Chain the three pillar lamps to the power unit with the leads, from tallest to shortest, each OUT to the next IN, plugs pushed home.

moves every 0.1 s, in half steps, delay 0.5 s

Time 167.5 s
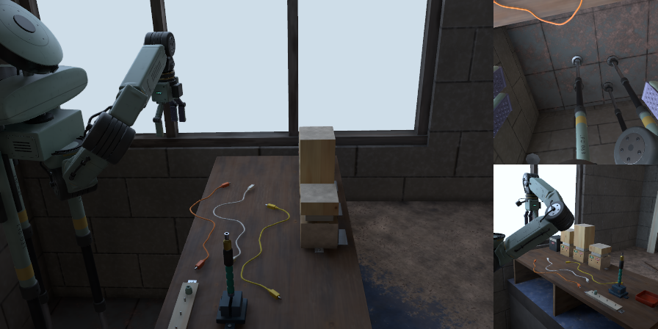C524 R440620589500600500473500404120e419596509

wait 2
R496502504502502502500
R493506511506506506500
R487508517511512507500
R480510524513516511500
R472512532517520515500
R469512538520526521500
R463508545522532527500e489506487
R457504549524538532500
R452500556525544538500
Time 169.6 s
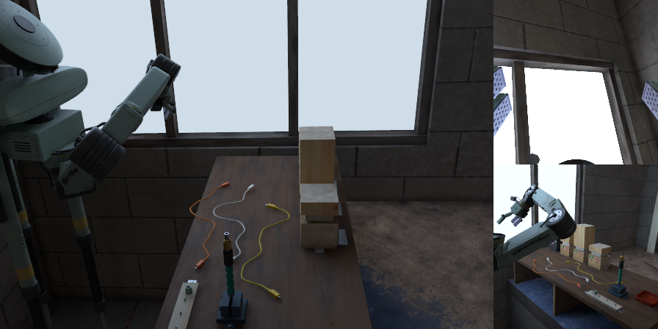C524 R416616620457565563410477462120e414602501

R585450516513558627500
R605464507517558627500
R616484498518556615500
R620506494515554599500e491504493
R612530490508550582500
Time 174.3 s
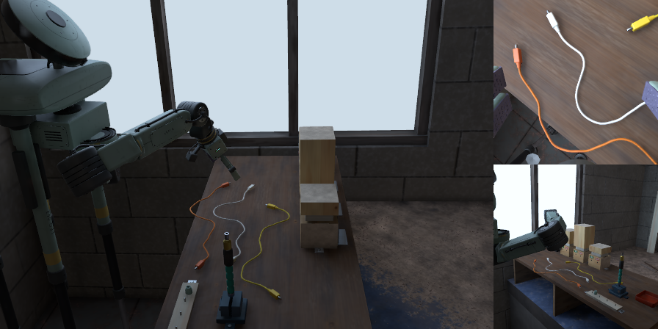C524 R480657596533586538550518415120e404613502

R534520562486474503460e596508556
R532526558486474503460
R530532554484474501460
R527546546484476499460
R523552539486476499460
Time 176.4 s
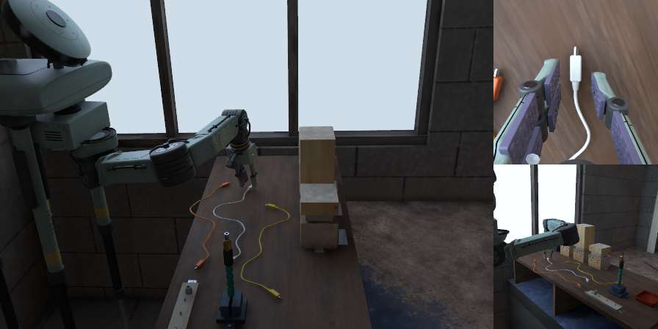C524 R495683623513597522586500448030e450622527

R500484500500508500500
R500466500500516500500
R502458500500524500500
R508456499500532500500e499480508
R516460501500536500500e507494512
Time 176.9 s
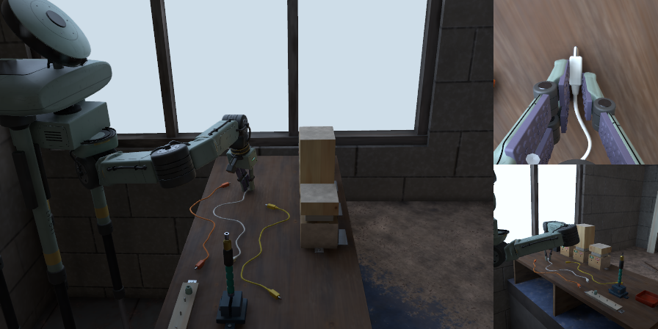C524 R495686623513597522586500449012e451623527

R524466500500536500500e509490515
R534472500500536500500e509484519
R540480499500536498500e516496523
R544490499500536498500e519510521
R544498499500536500500e520508523
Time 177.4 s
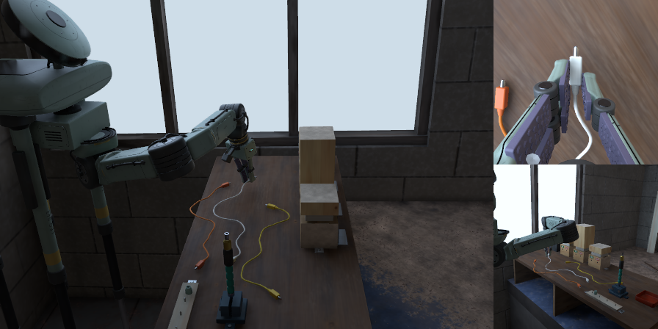C524 R496677623518597519573500432011e450618528

R544502497500538500500
R544506497500538498500
R544508497500536498500
R544510497500536500500
R542512497500536500500
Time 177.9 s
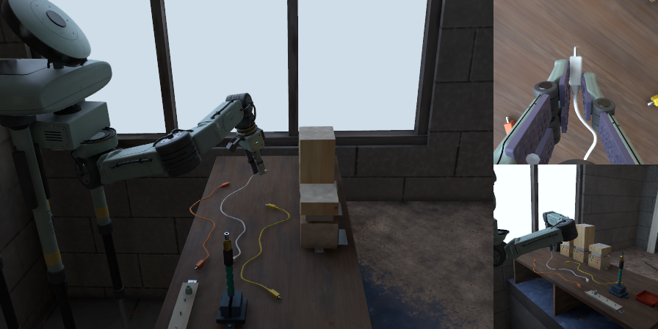C524 R506672623523597512546500411011e454617533

R540514497500536498500e514496527
R534514498500530498500e512496525
R528510498500524498500e509500519
R516506497500514500500e505500510
hold
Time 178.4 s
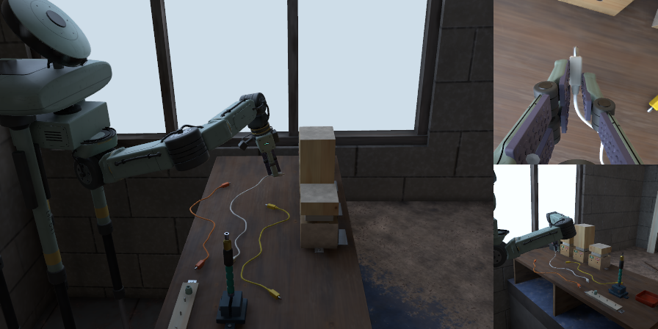C524 R518674622525597503512500401011e458617541

hold
hold
R506502500500498500500
R512502497500496500500
R514500497
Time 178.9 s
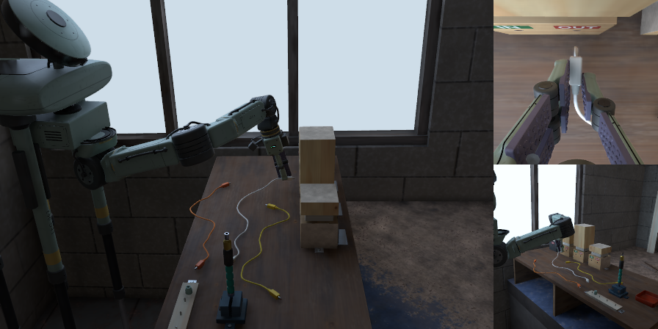C524 R525677621525597497491500400011e461617547

R512500499
R512500499500500498500
R512500499
R512500499500500498500
R516500499
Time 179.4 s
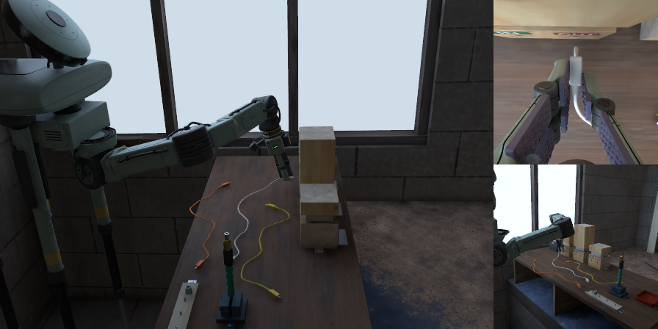C524 R527677621526597498492500400011e462618547

R522500499500500496500
R524500498500500494500
R518500499
hold
hold
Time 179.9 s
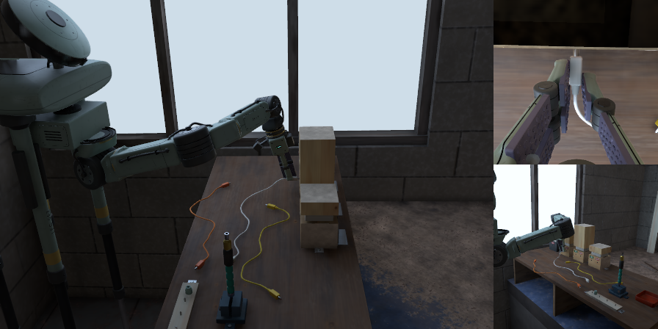C524 R530677621526596498493500400011e462618548

R508500499502500498500
R500498500502500500500
R498498500
hold
hold
R498498500500500500510
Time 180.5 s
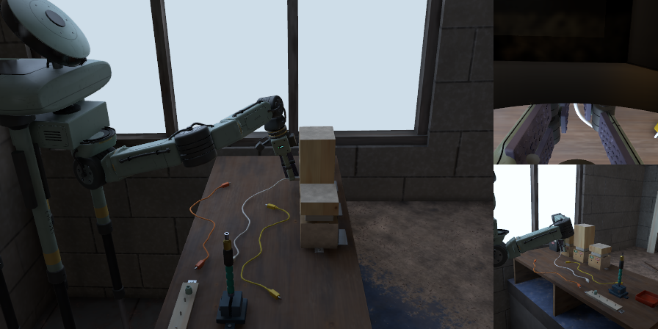C524 R531677621526596497493499400011e463619549

R498498500500500500509
hold
hold
hold
hold
hold
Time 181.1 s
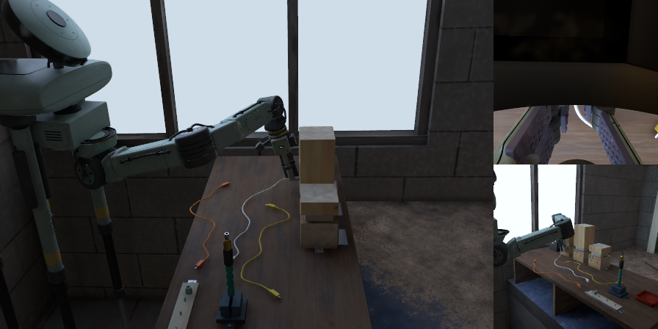C524 R531677621526597498493500400011e463619548

hold
R488484501500494500510e494486496
R478468501500486500516e487480489
R476468502500476502500e487488483
R480480499498466504500e491498483
R484488495498462504500e493506480
R483488491498462504500e491506479
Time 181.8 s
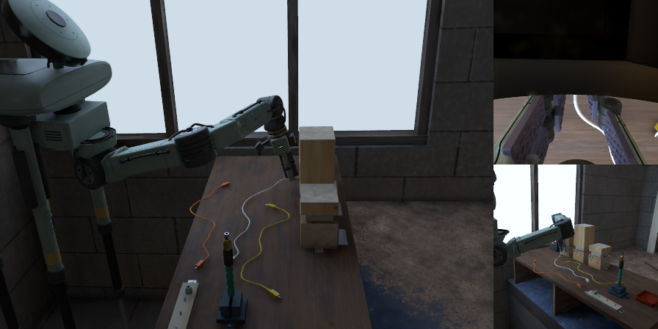C524 R531676621526597498493500400020e463619548

R483490487498464504500e491506479
R485492487498464502500e491508479
R487496483498462502500e490510477
R489496481498462504500
R489496479496462504500
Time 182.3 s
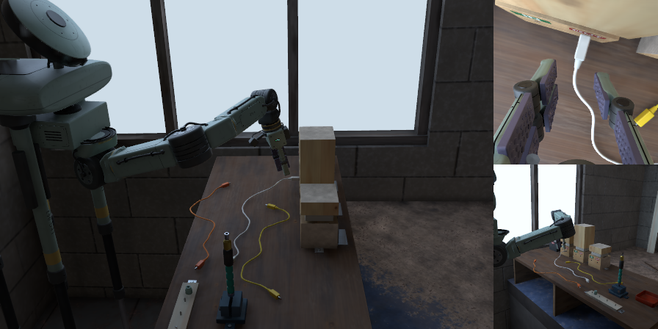C524 R525670620524597504521499402036e460617544

R489498481496462502500
R491500481496462502500
R493502478496464502500e493508486
R493500478496464502500e493506486
R493500478496462502500e493512484
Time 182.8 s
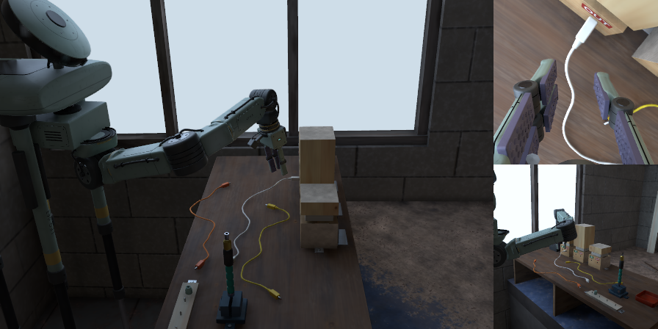C524 R521668616519598510553499415036e457619538

R493502478498462502500e495510488
R493504478496464502500
R495502478496464500500
R495504478496462500500
R497504478496462500500
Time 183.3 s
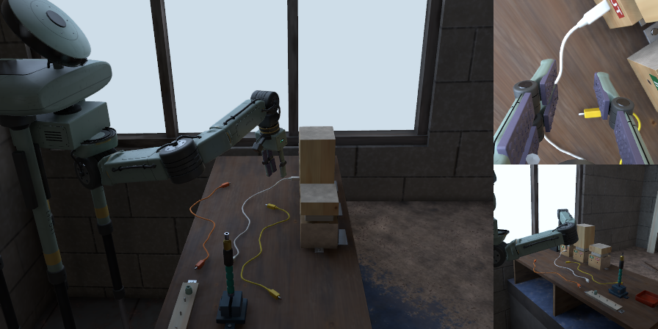C524 R519668610513598512579497439036e456622533

R495504478496462500500
R495506478496462500500e495506492
R496508476496464500500e495504492
R496506476496464500500e495506492
R497506478496462500500e495508492
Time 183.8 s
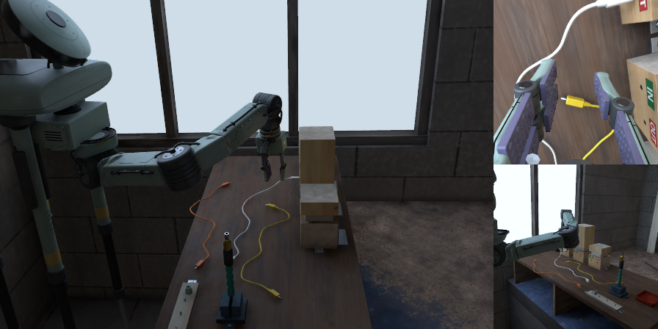C524 R517669604507599513596497471036e454626530

R497508480496462498500
R497510480496462498500
R497510480496462498500
R497510480496464498500
R497512480498464498500e493506490
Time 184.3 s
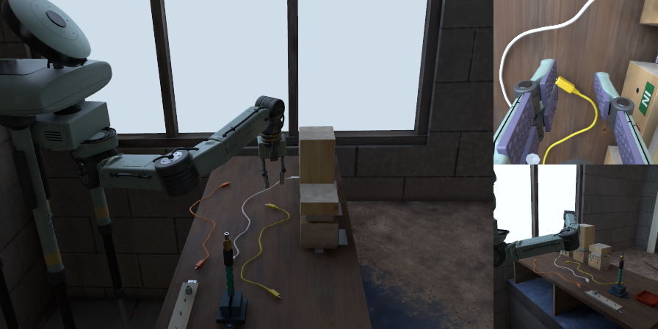C524 R516670598503599512600496506036e453628528

R499514482498464498500
R499518486498468498500
R499518490498476498500
R500512494498486500500
hold
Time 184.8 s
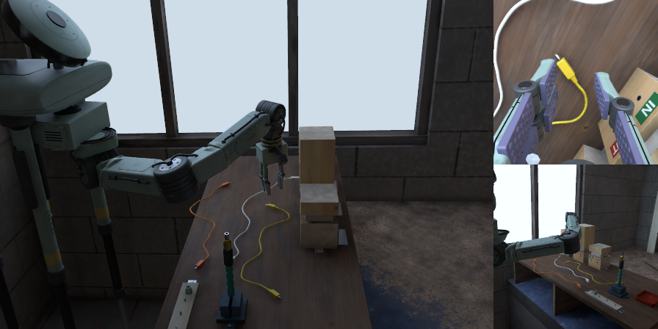C524 R515673593501600509591495541036e452632525

R500500500500500500500
R500500500
R500504500
R500520500
R502536500
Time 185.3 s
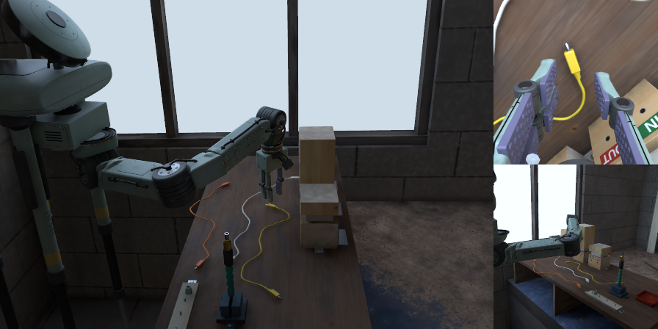C524 R515677590500600508580495560036e451634524

R502544498e498518494
R502540498500500500464
R500528498
R500514500
R500506500
hold
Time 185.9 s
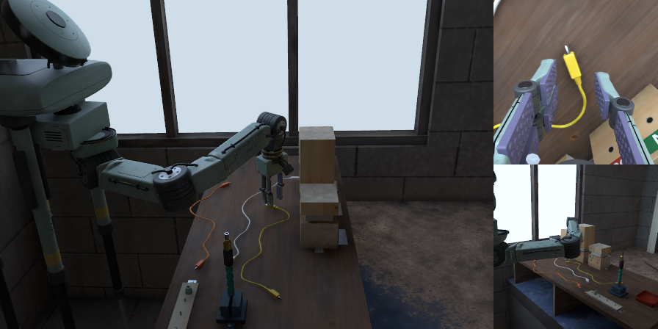C524 R515682590500600508580495560036e451637523

hold
hold
hold
R500500500500500500506
hold
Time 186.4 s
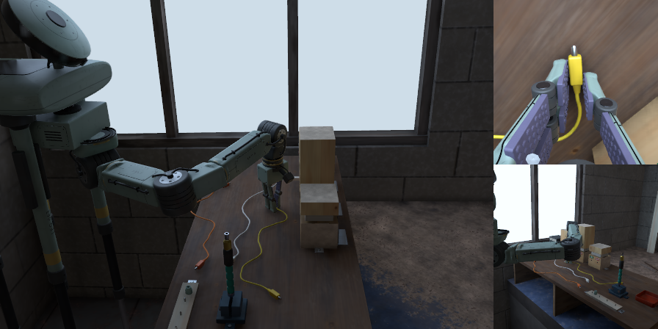C524 R515687589500600508580495560012e451639523

hold
hold
R498500502
R496500504
R496500504500500500483
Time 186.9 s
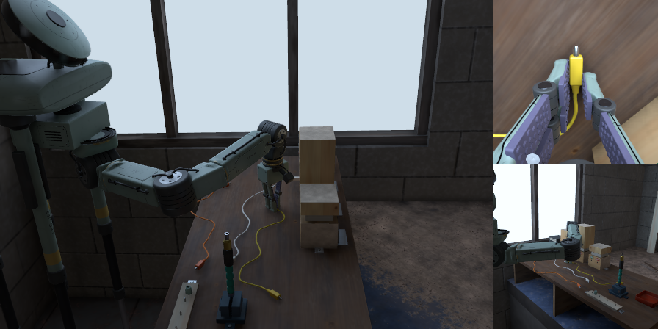C524 R515687589500600508580495560015e451639523

hold
R500502502
hold
hold
hold
R498486500500506500500
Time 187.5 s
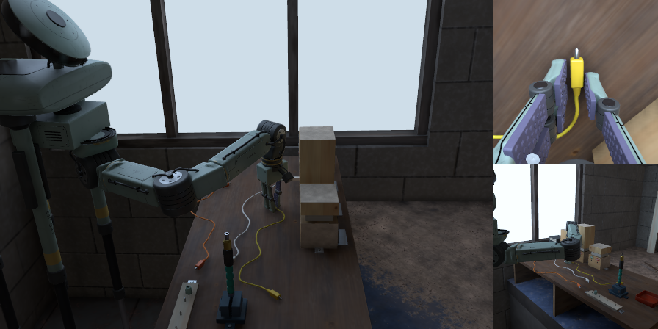C524 R515687590500600508580495560017e451639523

R496468502500514500500
R489456509500524500500
R483454517500534500500e498466504
R484460529500538500500e503464510
R489466539500538500500e509470517
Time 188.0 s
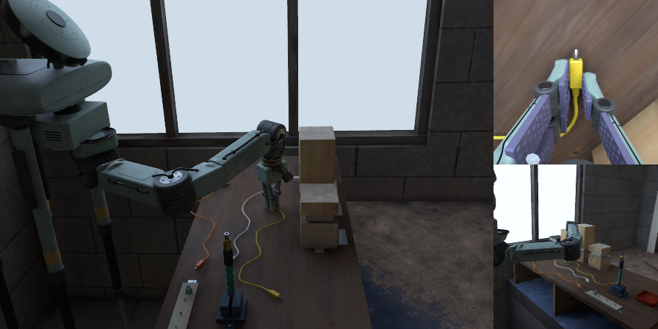C524 R515687590500600507580495560011e451639523

R491474547500538502500e516476525
R493478551500538502500e518478529
R497482552500538500500e520478533
R497484552502538500500e520480533
R499488552502538500500e520482535
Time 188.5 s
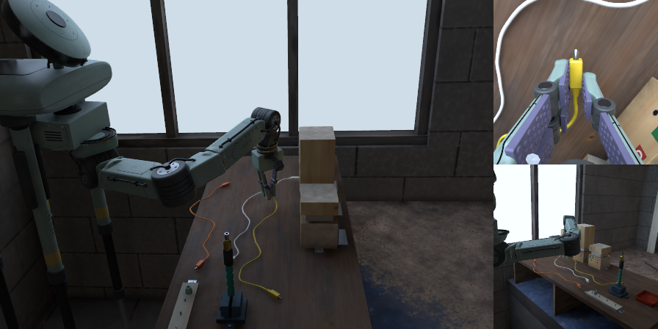C524 R512677594502600507592495538011e451633524

R502490554502538500500e521482539
R502492554500538500500e521484541
R502492554500538502500e521482545
R504494554502538500500
R506496556502538500500
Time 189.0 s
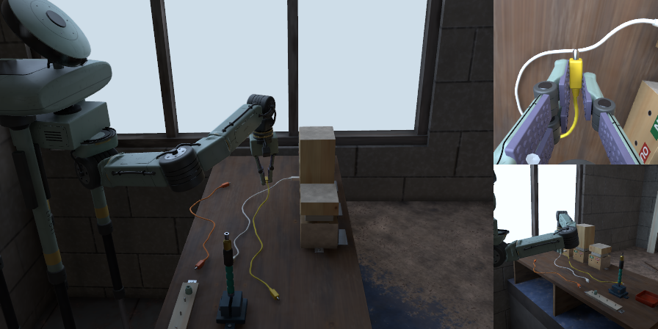C524 R510671607504600506600496504011e456626532

R506498554500536500500
R508498554500538500500
R508500554502538500500e515486549
R508500556502538500500e513486551
R510502555502538500500e514490553
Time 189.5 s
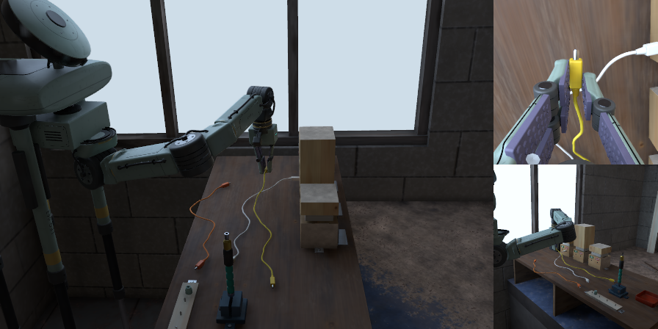C524 R511669622505600505595497468011e461622543

R512502553502538500500
R513504551502538500500
R514504553502538500500
R516506553500538500500
R517508551500538500500
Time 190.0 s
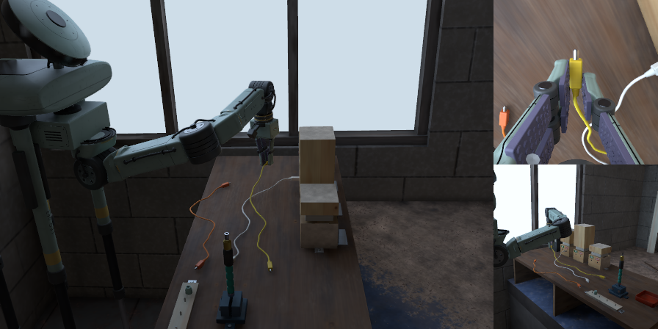C524 R513669637506600503578498437011e466619556

R521510551502538500500e506500558
R523512547502536498500
R527512544502538498500
R531516542502538500500
R536518536502538500500
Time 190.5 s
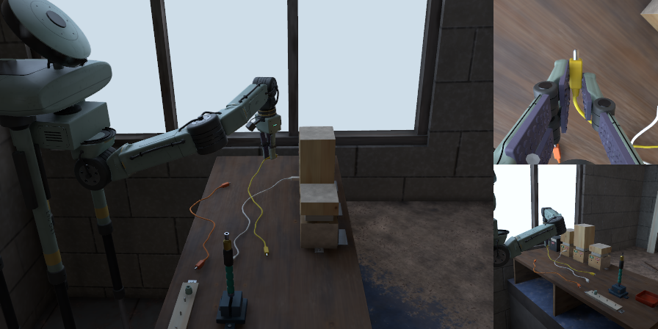C524 R516670651506600502550499414011e469619572

R540520527502536498500
R535518516502532498500
R528514506500526498500
R516508501500514498500
hold
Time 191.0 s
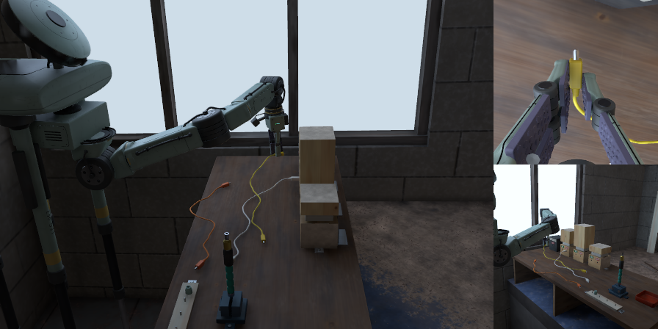C524 R523673664505600500516499401011e471621588

hold
hold
R504498498500500502500
R508498497
R510500497
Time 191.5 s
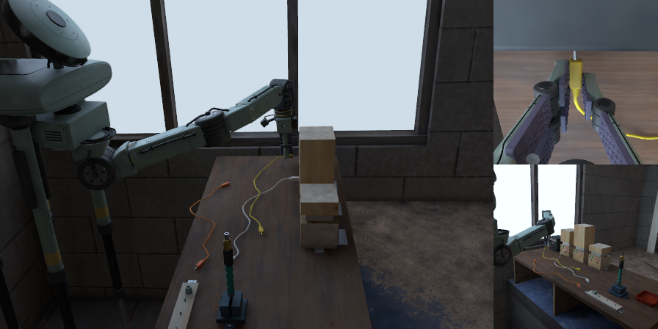C524 R531678668506600499491500400011e471625599

R510500497
R512500499
R512500499
R514500499500500498500
R516500499
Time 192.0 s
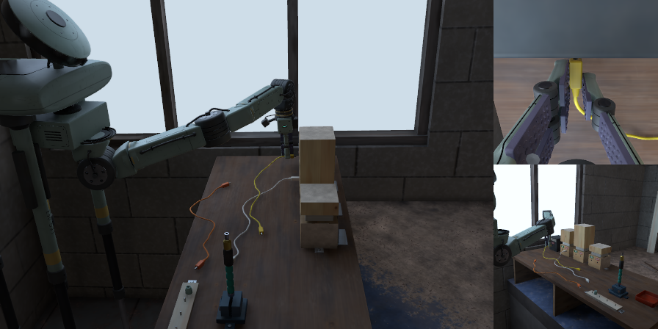C524 R532677668506600499491500400011e471625599

R524500498500500496500
R526498496500500494500
R520498497
Re498492500
hold
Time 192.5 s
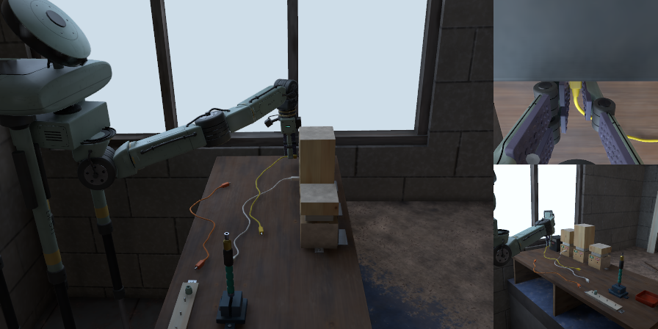C524 R535678667505600499491500400011e470626602

hold
R508498497502502496500
R500498498502502500500
R498498498
hold
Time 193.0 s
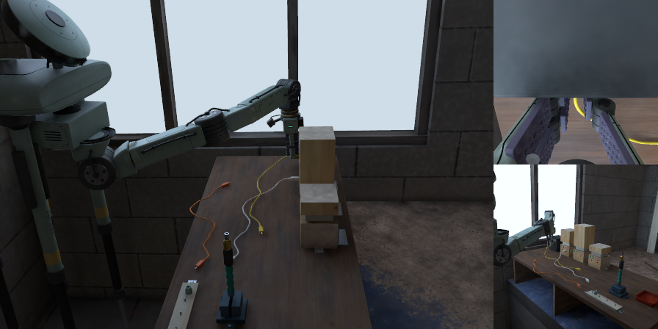C524 R537678667505600499491499400011e470627605

hold
R498498500498500500510
R498498500498500500509
hold
hold
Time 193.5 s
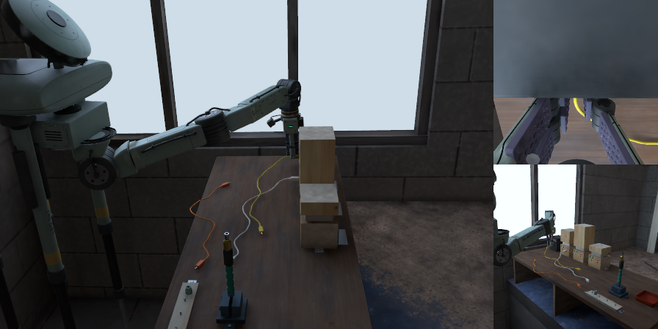C524 R537678667505600500491500400011e470626604

hold
hold
R488482501500506500510
R476466498500514500500
R464462478500524498500
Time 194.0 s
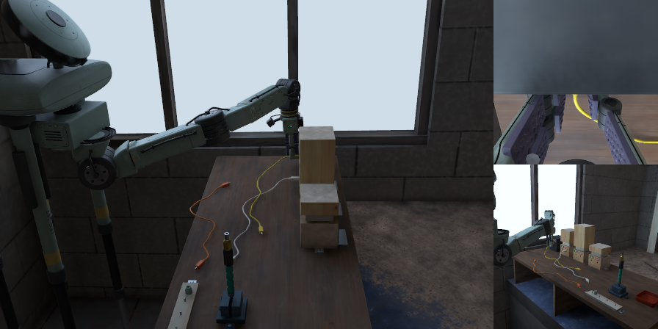C524 R536677667505600499491500400020e470626604

R459472451500530496500e502460412
R459480423500534496500e497458390
R460486406500534496500e490462386
R465492400498534498500e485474391
R467496396498534498500e487496395
R471498394498534498500
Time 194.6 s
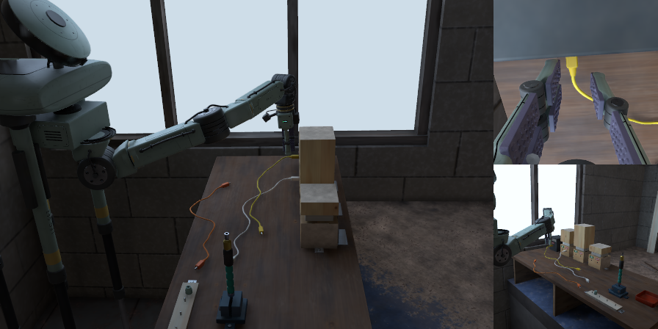C524 R532672666506600498481500402030e470622598

R473500392498534498500
R473500394496534496500
R473502396496534498500e470508418
R475504393496534498500e469512420
R477506395496532498500e461500426
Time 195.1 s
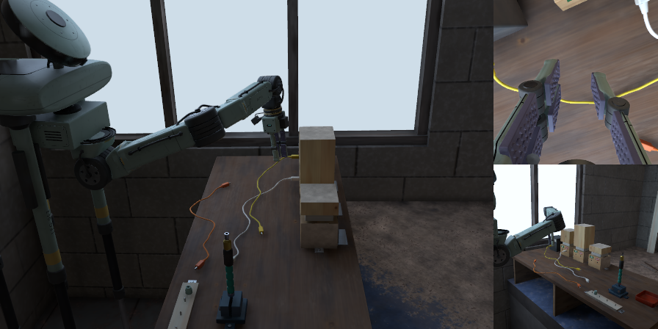C524 R522668642510599495452501412030e467614569

R477506395494534498500
R477508395494534498500
R477508395496534498500e450494437
R477510395496534498500e446492441
R477510393494534498500e446494447
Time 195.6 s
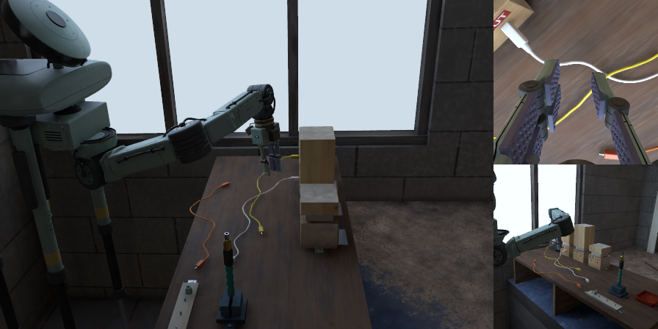C524 R514668613511599489427501432030e459615544

R479514397494532500500e449496453
R482516407494532500500
R483516423494532500500
R488518447496530500500
R494518464496524500500
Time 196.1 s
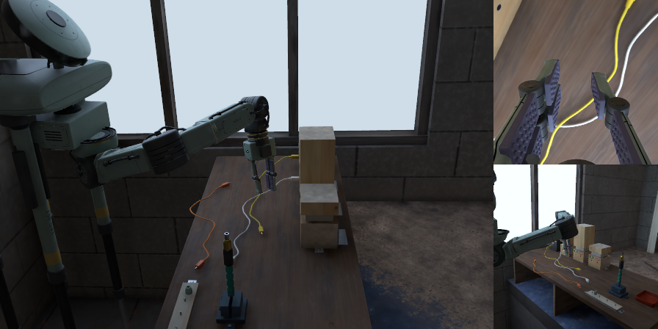C524 R508670585509598482409501458030e445613526

R497512482496514500500
hold
hold
R504520500
R506540498e506514498
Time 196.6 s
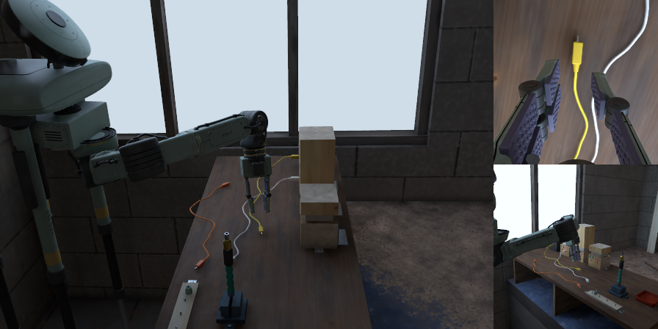C524 R503675562503597476401500486030e435613516

R506546498500498500500e506518496
R504540498500498498470e504516496
R502530500
R502516500
R500506500
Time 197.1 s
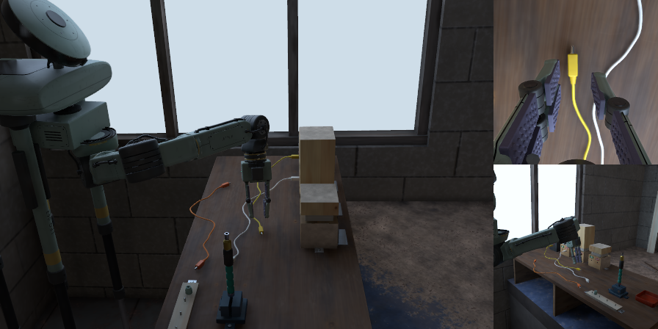C524 R503678560502597474400500493030e435614516

hold
hold
R498486500500494502500
R498470500500486502500
R500458506500476500500
